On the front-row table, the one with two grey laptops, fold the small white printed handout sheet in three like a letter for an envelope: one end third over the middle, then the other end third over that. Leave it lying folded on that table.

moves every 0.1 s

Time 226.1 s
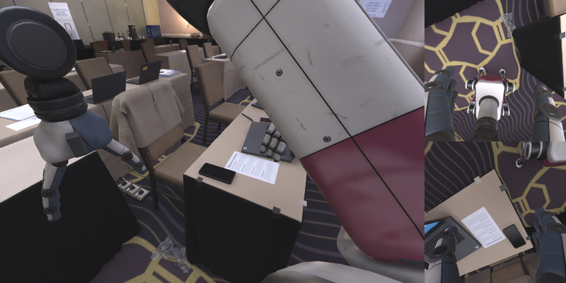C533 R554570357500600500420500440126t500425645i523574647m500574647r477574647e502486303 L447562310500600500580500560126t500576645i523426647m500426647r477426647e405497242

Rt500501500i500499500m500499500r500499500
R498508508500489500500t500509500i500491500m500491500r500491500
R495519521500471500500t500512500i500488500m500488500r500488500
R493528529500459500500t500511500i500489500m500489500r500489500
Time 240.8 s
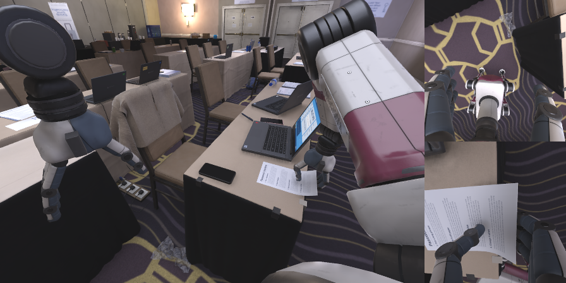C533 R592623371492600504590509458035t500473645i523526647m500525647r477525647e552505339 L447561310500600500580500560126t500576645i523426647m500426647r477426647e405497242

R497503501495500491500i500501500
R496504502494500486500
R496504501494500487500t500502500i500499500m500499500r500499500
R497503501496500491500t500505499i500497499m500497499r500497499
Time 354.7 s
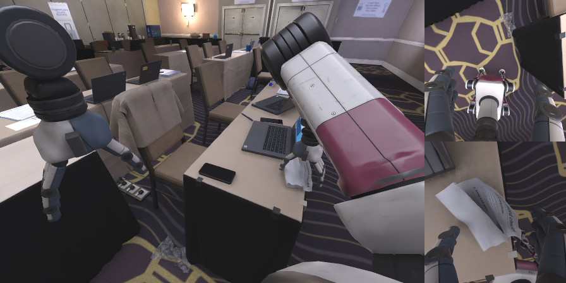C533 R587619377503600498583496444123t500429645i523569647m500569647r477569647e538508340 L447561310500600500580500560126t500576645i523426647m500426647r477426647e405497242

R501492492506497510500t500504501m500499500
R502496493504497508500t500503500i500497500m500497500r500497500e528482494
R502499495503498506500t500502500i500499500m500499500r500499500e524489495
R502500496503499504500t500505502i500497501m500497501r500498501
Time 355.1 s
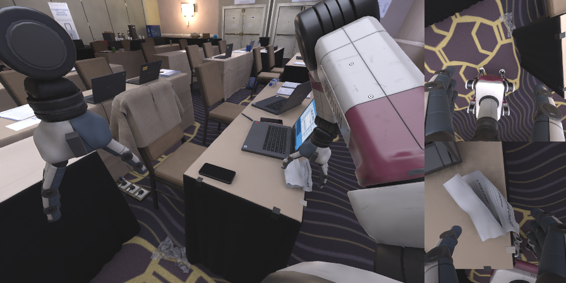C533 R587617374492600505585509447117t500432645i523566647m500567647r477566647e550500337 L447562310500600500580500560126t500576645i523426647m500426647r477426647e405497242

R503501496502499503500t500503500i500496500m500496500r500496500
R502502496502498503500t500503500i500496500
R502502496502498503500t500502499i500496499m500497499
R503501496502499504500t500502499i500496499m500497499r500496499
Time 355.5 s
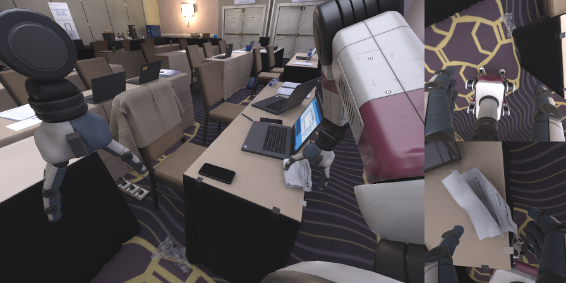C533 R587617372486599508585516450109t500436646i523562647m500562647r477562647e556498336 L447562310500600500580500560126t500576645i523426647m500426647r477426647e405497242

R503501496502499504500i500496500m500496500r500496500
R503503496502498504500t500503500i500495500m500495500r500496500
R503503496502498504500t500503500i500496500m500495500r500495500
R504504496502498504500t500504500i500495500m500495500
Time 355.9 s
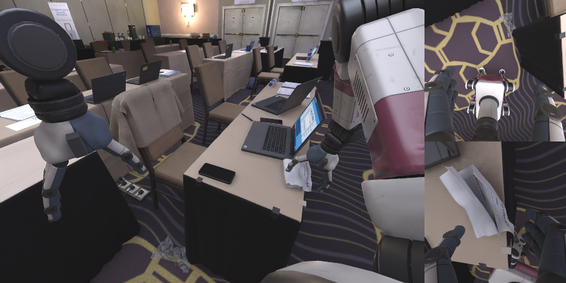C533 R589618371480597511585523453101t500438645i523556646m500557647r477557647e563498334 L447562310500600500580500560126t500576645i523426647m500426647r477426647e405497242

R504505497502498504500t500504500i500496500m500495500r500495500
R503507497502499504500t500507500i500495500m500495500r500495500
R502510498502499504500t500504500m500496500
R502513498502500504500t500507500i500495500m500495500r500495500
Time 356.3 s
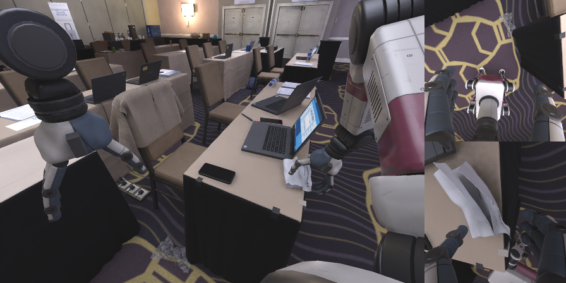C533 R590621370474596513585529455091t500444645i523551646m500552646r477552647e571499334 L447562310500600500580500560126t500576645i523426647m500426647r477426647e405497242

R502514499502500503500t500503500
R501513499t500504500i500495500m500495500r500495500
R499510500t500503500
R499507501499500498500t500504500i500495500m500495500r500495500
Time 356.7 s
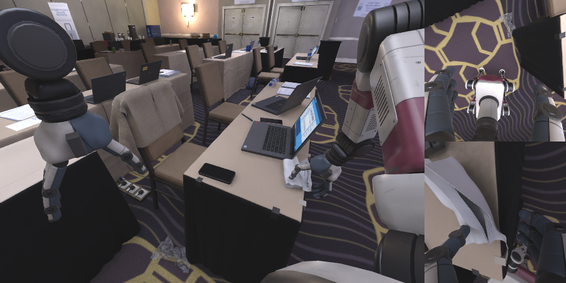C533 R590627369471595515584532456082t500447645i523547646m500547646r477547647e576503334 L447562310500600500580500560126t500576645i523426647m500426647r477426647e405497242

R498504501499500497500t500504500r500496500
R498503501499500497500t500505500i500495500m500495500r500495500
R498502501r500496500
R498501502t500508500i500495500m500495500r500495500
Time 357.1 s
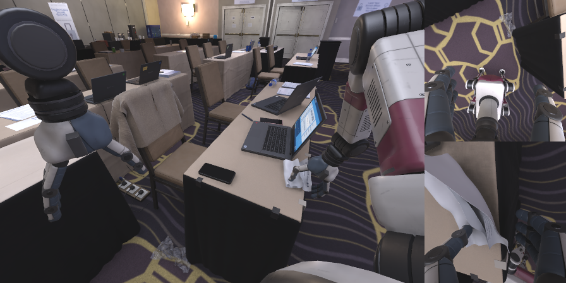C533 R589628370475596514585529456073t500452645i523542646m500542646r477542647e573504336 L447562310500600500580500560126t500576645i523426647m500426647r477426647e405497242

R497500502500500501500t500502500i500499500m500499500r500499500
R497500501501500502500t500505500i500497500m500497500r500497500
R498500501501500502500t500504500i500496500m500496500r500496500
R498500501501500502500t500508500i500495500m500495500r500495500
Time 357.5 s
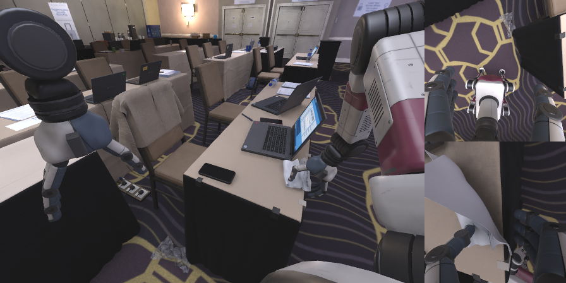C533 R588628371473595514584531456065t500456645i523539646m500539647r477539647e574504335 L447562310500600500580500560126t500576645i523426647m500426647r477426647e405497242

R498500501t500505500i500495500m500495500r500495500
R498499501499500499500t500505500i500495500m500495500r500495500
R497498501497499495500t500505500i500495500m500495500r500495500
R497496501495499490500t500505500i500495500m500495500r500495500
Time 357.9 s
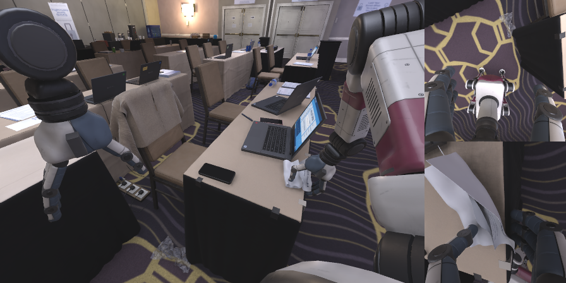C533 R587628371475596513585528456055t500461645i523533646m500533647r477533647e571504336 L447562310500600500580500560126t500576645i523426647m500426647r477426647e405497242

R497495502493500486500t500505500
R496495502492500484500t500505500i500501500m500501500r500499500
R495496502491500483500t500505500m500501500r500501500
R495497503491500484500t500505500
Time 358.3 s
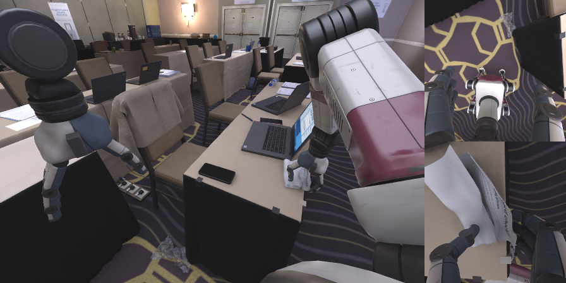C533 R586625372496600502589505454051t500464645i523533647m500533647r477532647e549505340 L447562310500600500580500560126t500576645i523426647m500426647r477426647e405497243

R496498502493500487500t500506500
R497500502495499490500
R498501501t500506500
hold
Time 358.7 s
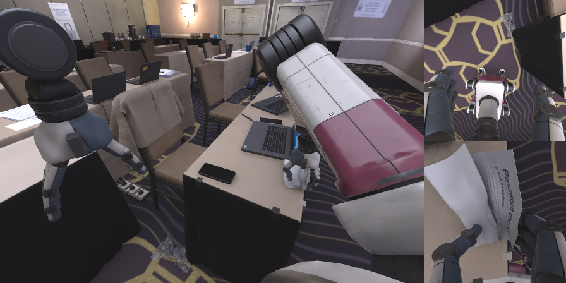C533 R585624372509599496589490455047t500468645i523533647m500533647r477533647e535510340 L447562310500600500580500560126t500576645i523426647m500426647r477426647e405497243

Rt500503499i500498500m500498500r500498500
Rt500506498i500496499m500496499r500495499
Rt500509497i500494499m500494499r500494499
Rm500495499r500495499
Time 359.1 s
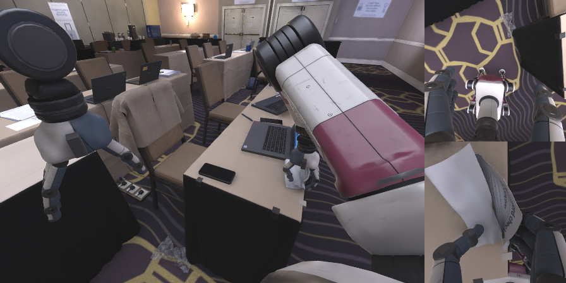C533 R585624372510599495589489455039t500473644i523530646m500530646r477529646e535511340 L447562310500600500580500560126t500576645i523426647m500426647r477426647e405497242

Rt500507499i500496500m500496500r500496500
Rt500505500i500497500m500496500r500496500
Rt500505500i500497500
Ri500496500m500497500r500496500
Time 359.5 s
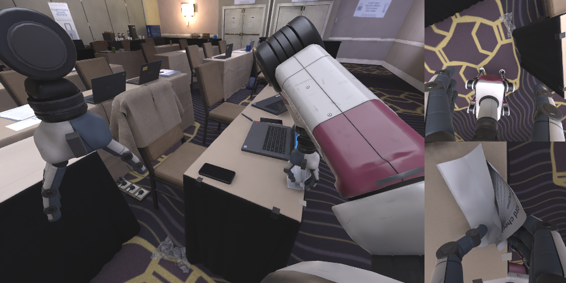C533 R585624372510599495589489455030t500478643i523527646m500526646r477526646e535511340 L447562310500600500580500560126t500576645i523426647m500426647r477426647e405497242

Rm500497500
Rt500502500
hold
Rt500499501
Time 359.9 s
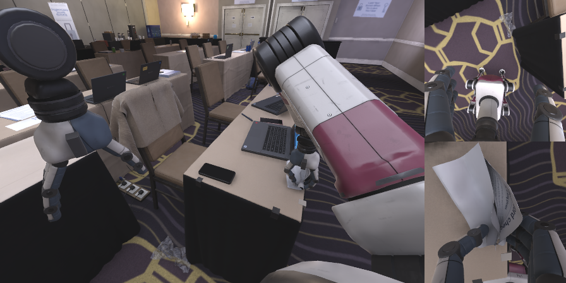C533 R585624372510599495589489455025t500480643i523524646m500523646r477523646e534511340 L447562310500600500580500560126t500576645i523426647m500426647r477426647e405497242

hold
R501501499500501501500t500498500i500500501m500501500
R502501499501501503500t500496501r500501501
R503502498502500504500t500490501i500505500m500506500r500506500
R503501498503500505500t500495501i500501500m500502500r500502500
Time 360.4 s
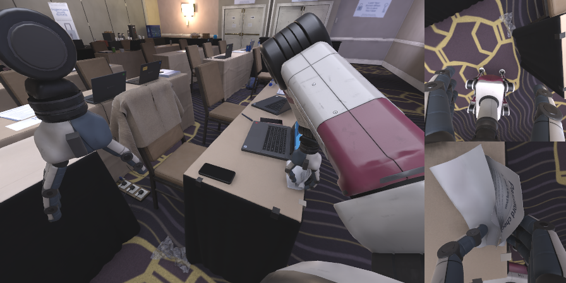C533 R586625372506600497589493454029t500478644i523525647m500524646r477524647e538509340 L447562310500600500580500560126t500576645i523426647m500426647r477426647e405497242

R504502498503500506500t500486501i500507500m500508501r500508500e524490499
R504502499503500506500t500492501i500501500m500501500r500501500e529489498
R504502499504500507500t500485500i500508500m500508500r500508500e529490497
R503503499504500507500t500491501i500502500m500501500r500502500
